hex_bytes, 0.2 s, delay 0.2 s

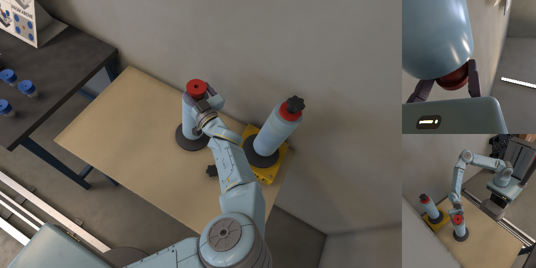R 5 590 444, -55 0 83, -83 0 -55, 61. Camera 1648, 6 88 46, 100 -7 0

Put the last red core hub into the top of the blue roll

8588007FB8037ED805000
